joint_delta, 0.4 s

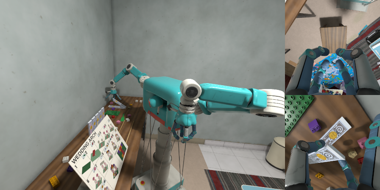R joints 69 112 -121 77 -50 48 -95, 198 -754 109, 2 -1 -100, -61 -80 0, 43, tips 0 -29 123, 92 0 112, 0 27 123, -91 0 113. L joints 60 112 -36 128 -60 96 -89, 285 411 359, 0 0 -100, -62 -79 0, 23, tips 0 18 123, 18 0 123, 0 -18 123, -18 0 123. Torso joints 448. Base. Camera 680 721 710, -49 -80 -33, -86 51 3

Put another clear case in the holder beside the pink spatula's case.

R492703688669358627592497t500501500i502500498m500498499r497500497 L499500499501499498500499t500500500i500500500m500500500r500500500 T501 B500500500
